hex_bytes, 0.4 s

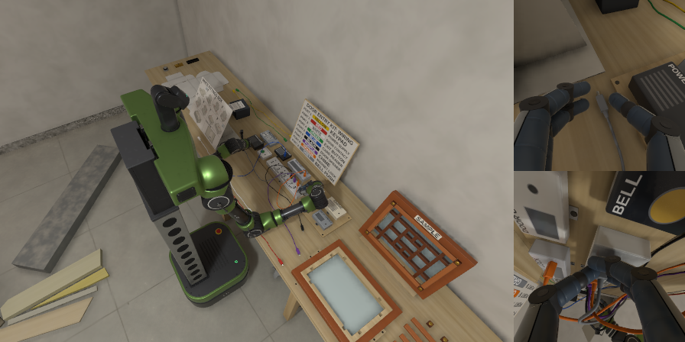R 261 1294 894, -36 77 53, -63 23 -75, 0, tips 0 -8 143, 12 -4 142, -12 13 147. L -102 1299 1257, -16 63 76, 99 11 12, 22, tips 0 20 145, 12 -19 147, -12 -19 147. Base. Camera 1360, 0 79 62, 100 0 0

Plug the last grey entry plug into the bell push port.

7FF7FF80C800800800FFF8006EF88F80087A84480094D89A72A84890B9617C4760D3A800800800800800800800800800800800800
